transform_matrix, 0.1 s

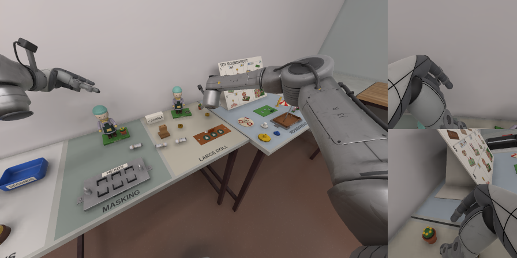R 871 -182 52, 62 33 -71, 47 -88 0, 28, tips 14 20 134, 16 81 135, 6 47 80, -11 43 72. L 688 307 272, 47 -67 -57, -82 -57 0, 44, tips 12 -10 134, 16 -92 135, 7 -47 80, -11 -43 71. Base. Camera 141 -10 463, 77 -10 -63, -13 -99 0
right matrix: 0.626 0.475 0.618 0.871 0.337 -0.880 0.335 -0.182 0.703 -0.001 -0.711 0.052; gripper: 0.028; thumb: 0.014 0.020 0.134; index: 0.016 0.081 0.135; middle: 0.006 0.047 0.080; ring: -0.011 0.043 0.072
left matrix: 0.326 -0.822 0.467 0.688 -0.471 -0.569 -0.674 0.307 0.819 0.000 -0.573 0.272; gripper: 0.044; thumb: 0.012 -0.010 0.134; index: 0.016 -0.092 0.135; middle: 0.007 -0.047 0.080; ring: -0.011 -0.043 0.071
base: 0.000 0.000 0.000

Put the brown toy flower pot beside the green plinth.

right matrix: 0.626 0.475 0.618 0.887 0.336 -0.880 0.335 -0.174 0.703 -0.002 -0.711 0.042; thumb: 0.013 0.020 0.134; index: 0.017 0.081 0.135; middle: 0.006 0.047 0.081
left matrix: 0.326 -0.822 0.467 0.688 -0.471 -0.569 -0.673 0.308 0.819 -0.001 -0.573 0.272; thumb: 0.011 -0.010 0.134
